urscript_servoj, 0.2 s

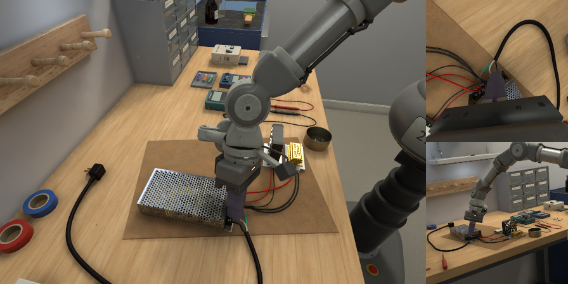R joints 20 68 2 67 27 41 27, 669 -140 939, 24 27 -93, 87 36 33, 0. Torso joints 266. Camera 835 38 1360, -39 -61 -69, -84 55 -1
servoj([0.3504, 1.1836, 0.0383, 1.1610, 0.4780, 0.7071, 0.4669])
rq_move(255)
set_torso([0.266])

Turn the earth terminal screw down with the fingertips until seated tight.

servoj([0.3806, 1.2521, 0.0831, 0.9970, 0.3735, 0.9139, 0.2488])
